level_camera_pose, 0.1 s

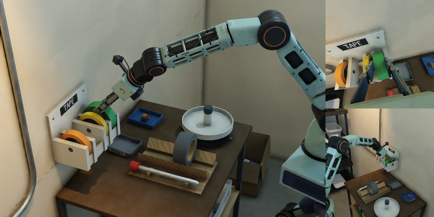R -209 918 1392, -63 73 27, 39 0 92, 35. Base. Camera 1176, -1 56 83, 100 1 0
R448730598437573527539500592035 B500500500

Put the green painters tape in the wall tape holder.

R448730598437573527539500592026
